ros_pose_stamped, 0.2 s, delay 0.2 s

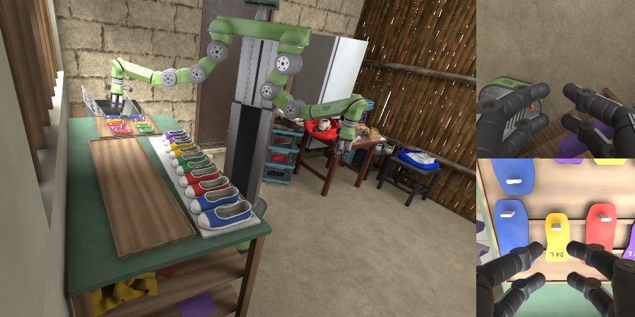R 271 -770 880, 11 -9 -99, 62 78 0, 23, tips 19 -20 146, 18 19 146, -18 19 146, -18 -19 147. L 200 563 931, 0 1 -100, 96 27 0, 12, tips 18 15 147, 18 -14 147, -18 -14 147, -18 14 147. Base. Camera 1498 451 1420, -86 -27 -44, -36 92 13
right_pose: {position: {x: 0.2714, y: -0.7697, z: 0.8802}, orientation: {x: 0.328, y: 0.942, z: -0.024, w: 0.067}}
right_gripper: {position: 0.0227}
right_thumb: {thumb_x: 0.0185, thumb_y: -0.0196, thumb_z: 0.1465}
right_index: {index_x: 0.0184, index_y: 0.0190, index_z: 0.1463}
right_middle: {middle_x: -0.0184, middle_y: 0.0195, middle_z: 0.1462}
right_ring: {ring_x: -0.0184, ring_y: -0.0193, ring_z: 0.1467}
left_pose: {position: {x: 0.2000, y: 0.5628, z: 0.9305}, orientation: {x: -0.605, y: -0.796, z: -0.002, w: 0.002}}
left_gripper: {position: 0.0124}
left_thumb: {thumb_x: 0.0184, thumb_y: 0.0146, thumb_z: 0.1468}
left_index: {index_x: 0.0184, index_y: -0.0138, index_z: 0.1466}
left_middle: {middle_x: -0.0184, middle_y: -0.0142, middle_z: 0.1467}
left_ring: {ring_x: -0.0184, ring_y: 0.0142, ring_z: 0.1467}
base: {forward: 0.0000, left: 0.0000, turn_left: 0.000}

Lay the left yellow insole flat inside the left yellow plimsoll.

right_pose: {position: {x: 0.2730, y: -0.7661, z: 0.8376}, orientation: {x: 0.336, y: 0.939, z: -0.023, w: 0.065}}
right_thumb: {thumb_x: 0.0185, thumb_y: -0.0196, thumb_z: 0.1461}
right_index: {index_x: 0.0184, index_y: 0.0191, index_z: 0.1463}
right_middle: {middle_x: -0.0184, middle_y: 0.0189, middle_z: 0.1461}
right_ring: {ring_x: -0.0184, ring_y: -0.0188, ring_z: 0.1464}
left_pose: {position: {x: 0.1999, y: 0.5626, z: 0.9306}, orientation: {x: -0.605, y: -0.796, z: -0.002, w: 0.002}}
left_gripper: {position: 0.0128}
left_index: {index_x: 0.0184, index_y: -0.0141, index_z: 0.1468}
left_middle: {middle_x: -0.0184, middle_y: -0.0145, middle_z: 0.1468}
left_ring: {ring_x: -0.0184, ring_y: 0.0146, ring_z: 0.1468}
base: {forward: 0.0000, left: 0.0002, turn_left: 0.000}
